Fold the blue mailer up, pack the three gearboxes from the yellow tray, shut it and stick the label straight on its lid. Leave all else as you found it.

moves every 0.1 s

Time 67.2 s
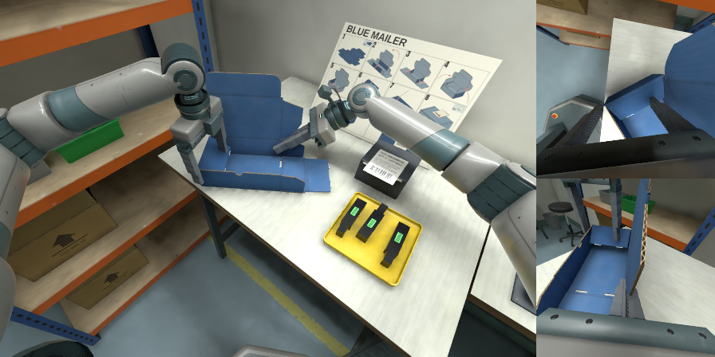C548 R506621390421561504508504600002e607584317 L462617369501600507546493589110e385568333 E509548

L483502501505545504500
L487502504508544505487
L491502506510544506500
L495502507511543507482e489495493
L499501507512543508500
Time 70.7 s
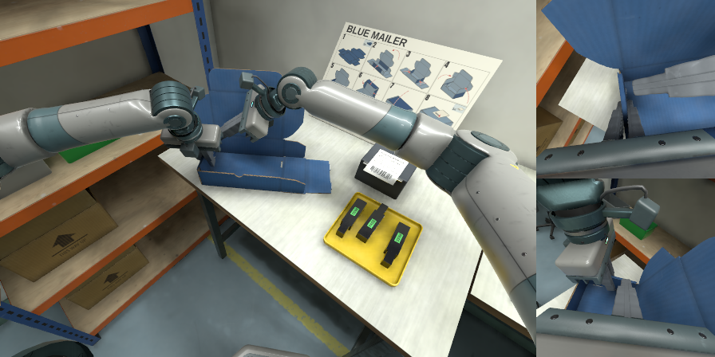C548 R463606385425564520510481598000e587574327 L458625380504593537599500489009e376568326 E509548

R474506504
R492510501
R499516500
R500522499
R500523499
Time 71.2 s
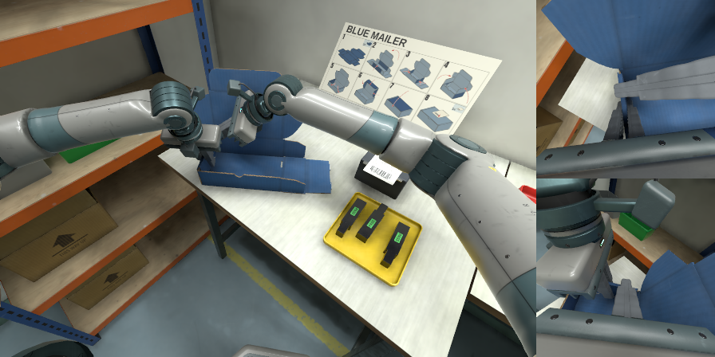C548 R458610386425562521510480598000e581577328 L458626380504593537599500489009e376568326 E509548

R501523499e498511497
hold
hold
L501499499500500500504
hold
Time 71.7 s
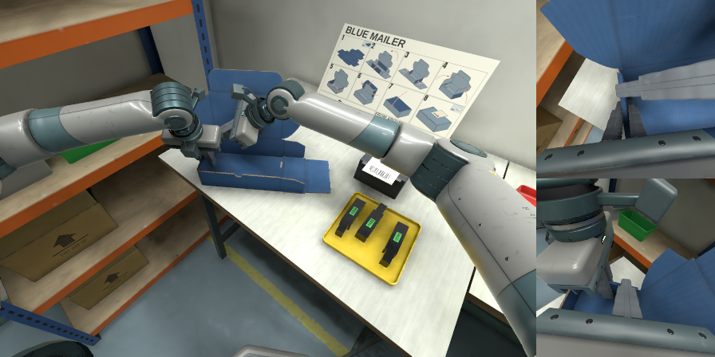C548 R458611387423560521511480597000e581579328 L458626381504593537599500490013e376568327 E509548

hold
hold
R500516499
R503499498 L500499501500500500497
R506482498
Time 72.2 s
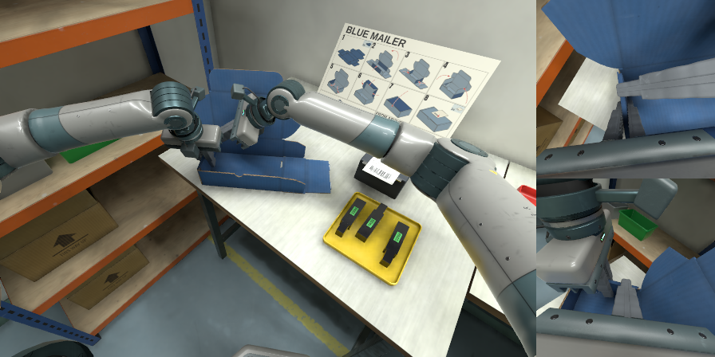C548 R459611387424562521511481598000e582579328 L458626380504593537599500489010e376568326 E509548

R505478498
R504478498
hold
hold
hold
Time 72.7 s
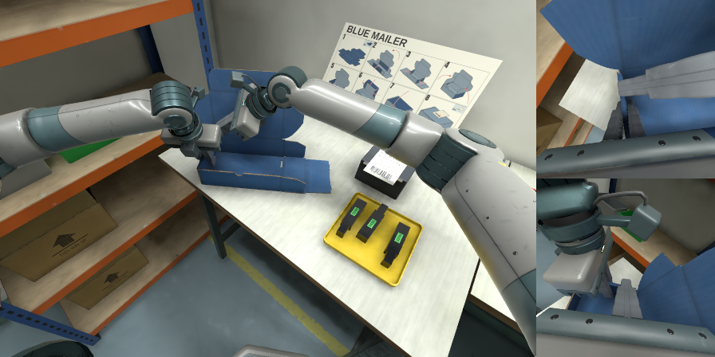C548 R460605386425563520510481598000e583574328 L458625380504593537599500490010e376568326 E509548

hold
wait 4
R502499498
hold
hold
hold
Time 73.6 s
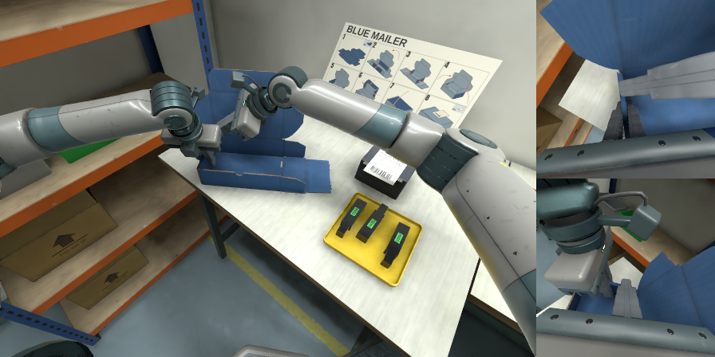C548 R461605386425563520510481598000e583574328 L458625380504593537599500490010e376568326 E509548

hold
R524490495 L501501498500500500503
R548482491501500499500e542490491 L501502497500500500495
R569484485501499497500e558489485 L502502497500500500487
R576493478501496495529e562491480
R577503474501495493500
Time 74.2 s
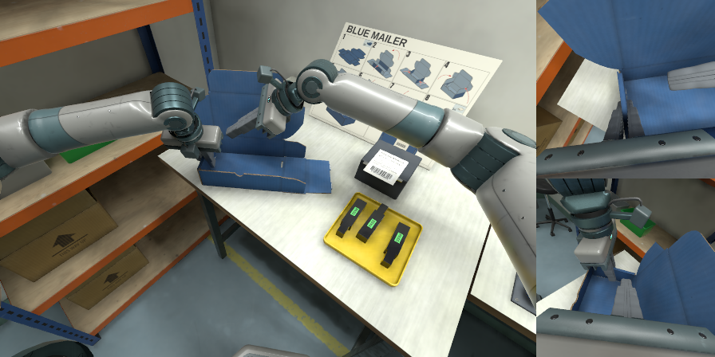C548 R478601382427565521509479597012e599571324 L458626379504593537599500490009e376568326 E509548

R577507472501494492540
R577509472501493491526
R577510472501493491529
R578511472500492491500e551495466
R578514474500492491525e548494465
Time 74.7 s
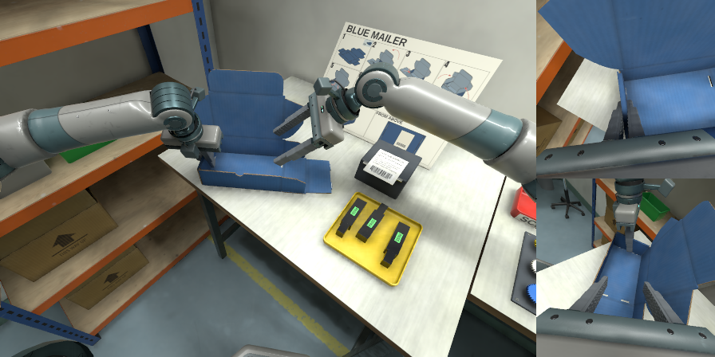C548 R509605372433573516498477597082e622570312 L458626379504593537599500490009e376568326 E509548

R577520480499491491500e540496468
R573528490499490490516
R560534512498491488500
R542537529497493487505
R508529529498496487500
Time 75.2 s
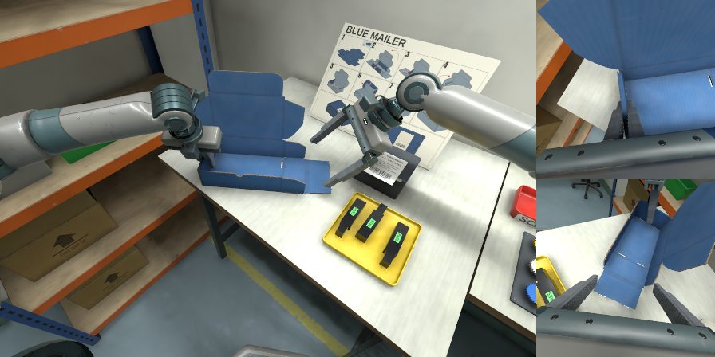C548 R534615370441581508485479597128e632569305 L458626380504593537599500490009e376569326 E509548

R479519516499499488500
R467510491502501485500e472488525
R469507472504505483500e483482517
R473505468502517483500
R474505474499529487500
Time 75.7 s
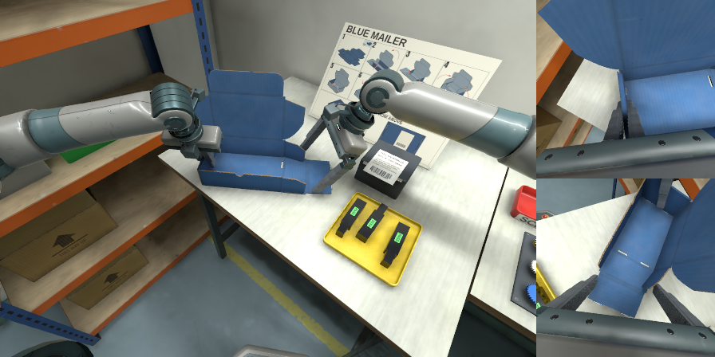C548 R527622369461592510484482597128e623564313 L458626379504593537599500489009e376568326 E509548

R478504493498528491500
R484503509498518493464
R488502517
R488500516499502498460
R481499511499502500490
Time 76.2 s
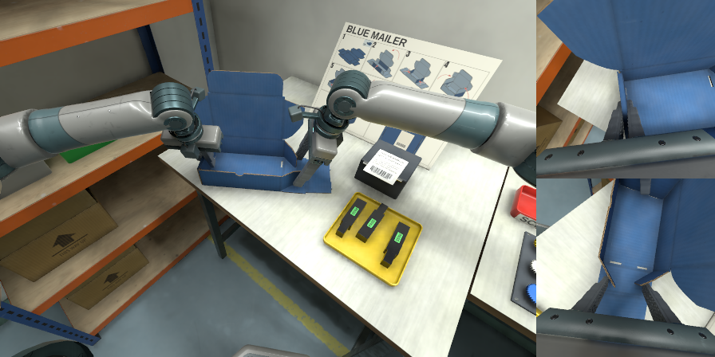C548 R520624371474595516507485599070e613562320 L458626380504593537600500490009e376568326 E509548

R473499508499503501460
R465499506499503501460
R460499505500502501500
R461499504
R464499503501500500525
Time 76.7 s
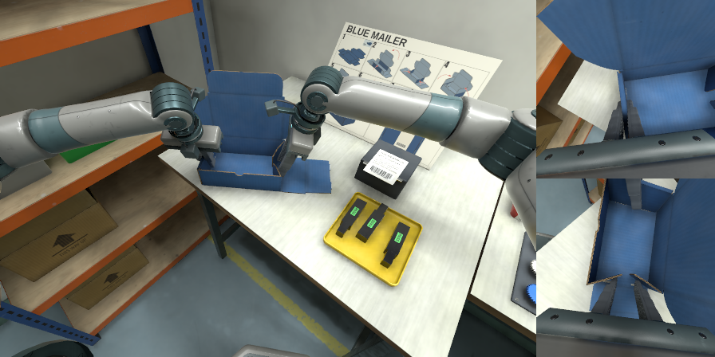C548 R508624374474595516510486599039e601562325 L458626380504593537599500490009e376568326 E509548

R472499503
R480499503501499500536
R489499503
hold
hold
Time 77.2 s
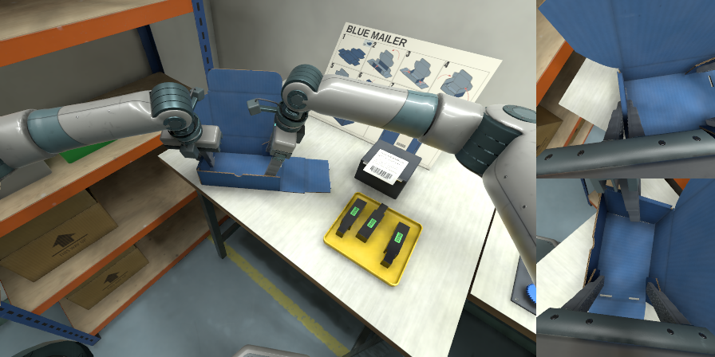C548 R500624375475595516509486599097e594562328 L458626380503593537600500490009e376568326 E509548

R497497500
R500484498e501489501
R504467497501501501490
R519455495500502502490
R536452493498502503490
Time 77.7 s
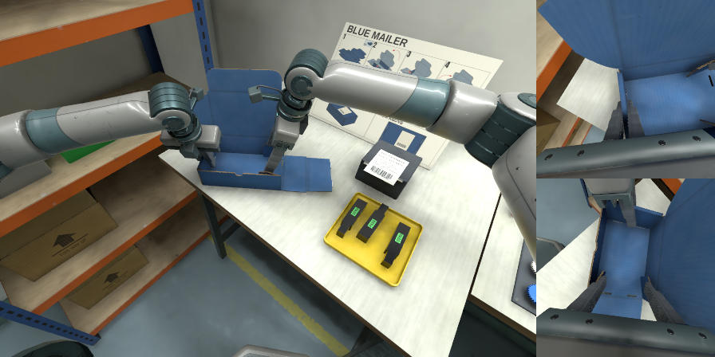C548 R503614374475595516510486598084e596557328 L459626379505593537599499490009e376568325 E509548

R557468496495505503462
R567483499492507504461
R572495502490509504500e548501476
R574501503489509504497
R573509503490509503500
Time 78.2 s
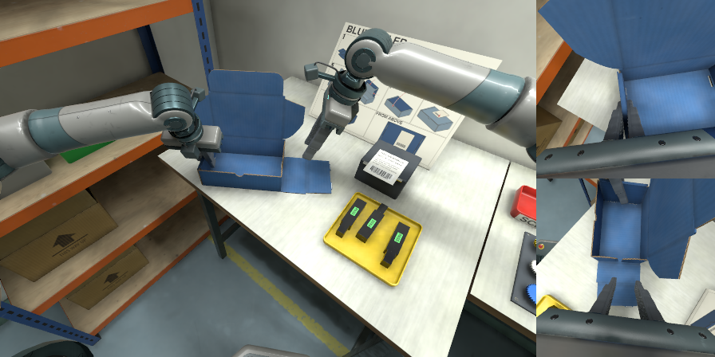C548 R529609375471595508521498598042e614555319 L458626380504593537599500490009e376568326 E509548

R569518502491508503500
R558534500
R546546498
R530541497499501500500
R516525498500500499497
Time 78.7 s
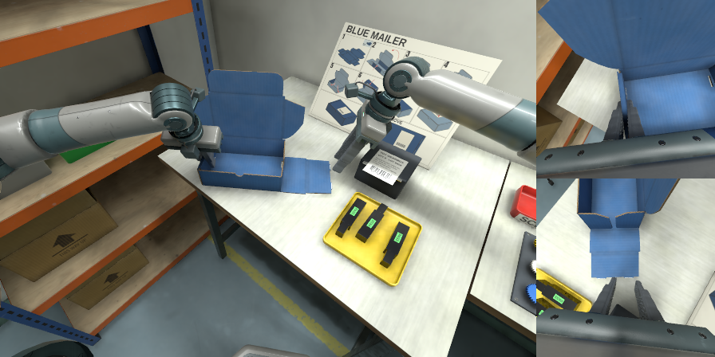C548 R549623375469595503527505596041e627563310 L458626380504593537599500490009e376568326 E509548

hold
hold
hold
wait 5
R499499500
hold
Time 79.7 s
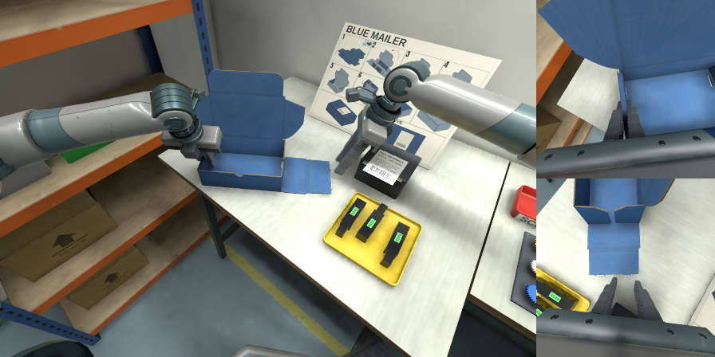C548 R550624375470595504526505596039e627564309 L458626380504593537599500489009e376568326 E509548

hold
hold
R500504498 L499501499499500496500
R500509497 L499500499499500493500
R500509496 L499500499499500489500
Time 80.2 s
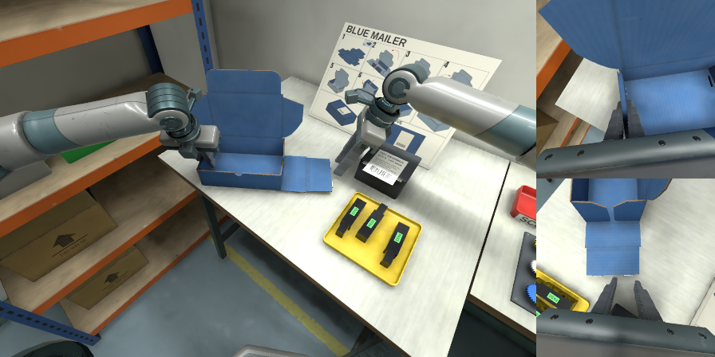C548 R550626375470595504526505596039e627565309 L458626379508593537599496489009e374569324 E509548

R498505498 L498500499499500489500
R488501500e491500507 L499500500499500491500
R477500502e485498512 L499500500499500496500
R477499502 L500501500500500502500
R485497501 L500501500501499507500
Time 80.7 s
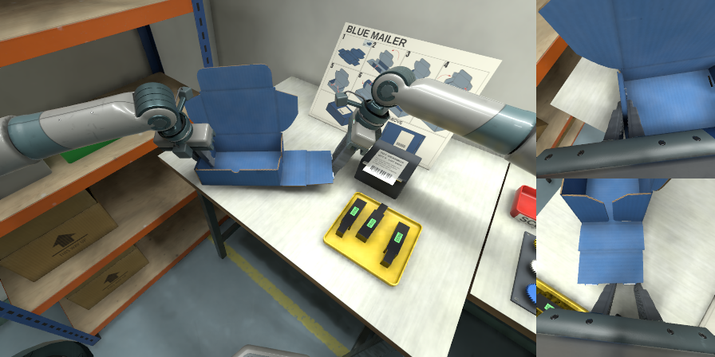C548 R545627375470595504526505596039e625565312 L458626380514592536599489489009e370569321 E509548

R490485500 L501501499501499510500
R487472500500501501500 L503501499501500510500
R482462501 L503501499501500507500
R478458501
R473460502500501500500 L501500499500500502500
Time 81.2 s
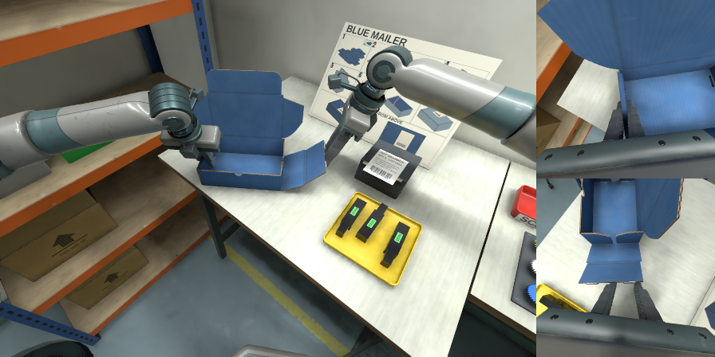C548 R538615376469595504527505596039e621560315 L458626379505593537599499490009e375569325 E509548

R468465502499504499500
R463475501495513497500
R459484499492523493500e458480524
R462493497491532489500e453477525
R467498495491536486500
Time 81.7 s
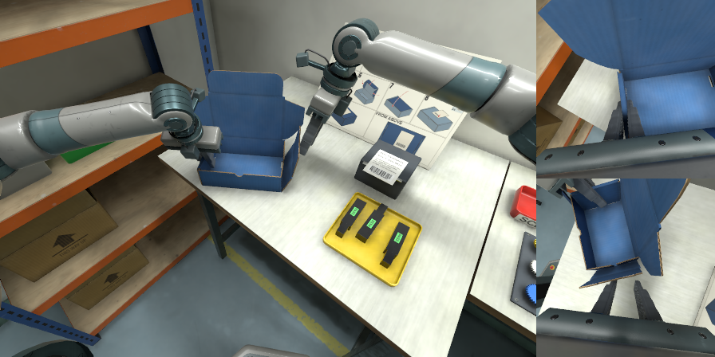C548 R523608376478598502551509585039e608552323 L458626379504593537599500490009e376569326 E509548

R474500493492538485500
R479499492494539485500
R481501491495540487500
R482505490497540489500
R483509489498541493500
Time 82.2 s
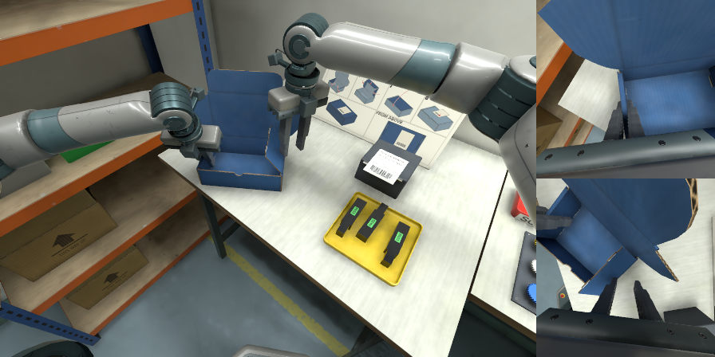C548 R515608373498600501589501545039e591545329 L458626380504593538599500489009e376568326 E509548

R484512489500542497500e482501505
R485513490505541500500
R486515492511537502500
R489518493519529502500
R491522494525520501500
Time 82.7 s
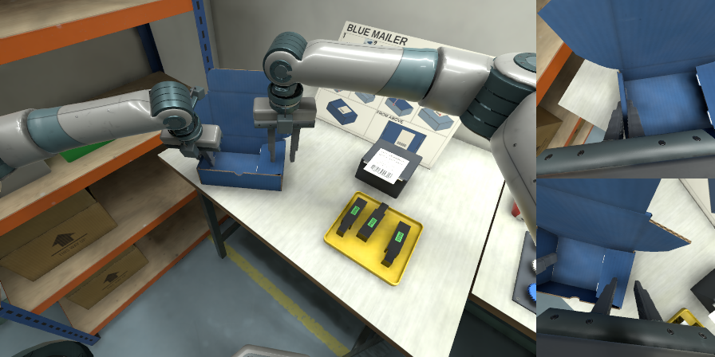C548 R510612370502599511600498499039e587544330 L458625380504593538599500489009e376568326 E509548

R495524500525511500500
R497525506521504500503
R500526511514501500500
R502526511508500500500
R503519508
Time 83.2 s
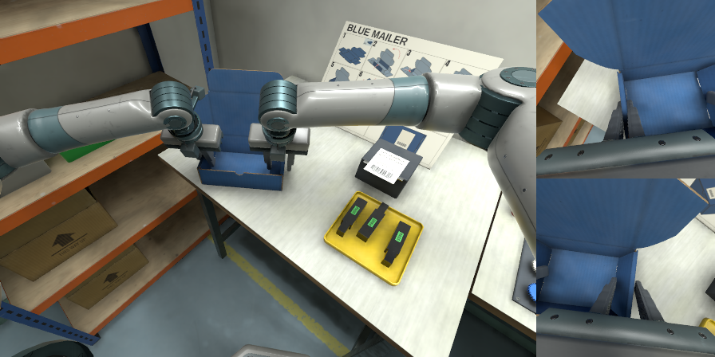C548 R508623373504593537599500489042e588549330 L459625380504593538599500490009e376568326 E509548

R503511504 L500497498500500500531
R506504501 L499479491
R509501499500500500470 L499458483
R508499498 L499440476e495470501
R506498498500499500471 L503436475498501498500e497467502
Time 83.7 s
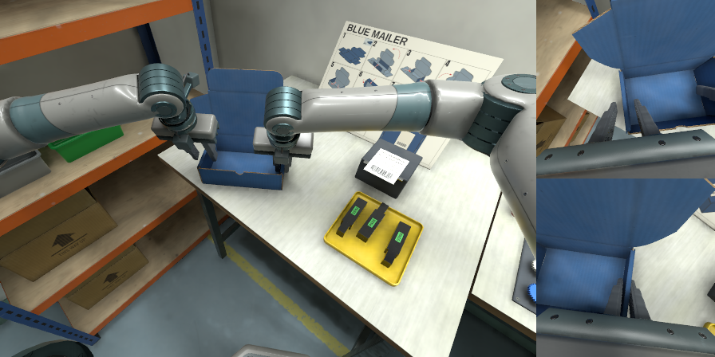C548 R511625374504593537599501489009e590551330 L458613374504592538599500490040e375564326 E509548

L519448485492504491500
R501499499 L538464499485507481494
L555479511480509473500
L564488518479508469494
L568495518481507471500
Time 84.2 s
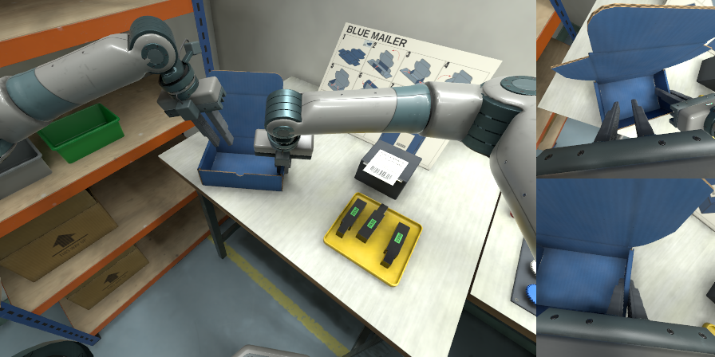C548 R511626374504593537599500490008e590552330 L475602376534593515594469484028e378561328 E509548

L569500515484504476492
L570508509490502484500
L571514505495501491493e547517524
L571518502
L567518500501500499487
